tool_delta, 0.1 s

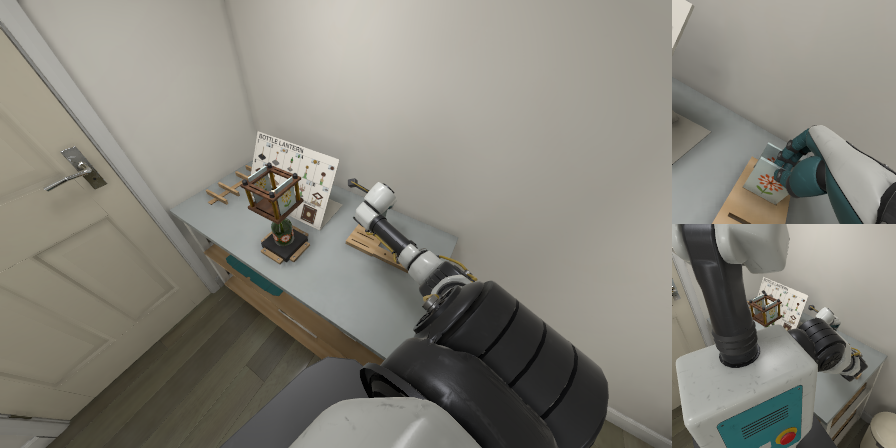R 154 628 662, -12 97 20, 53 -11 84, 0, tips 16 42 124, 23 54 125, 6 54 125, -10 41 61, -21 40 55. Base. Head -41 46. Camera 1476, 1 73 68, 100 -1 0

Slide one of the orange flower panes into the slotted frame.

R528495464500499500500t508547466i495475486m498475483r500501497l500500499 B500500500
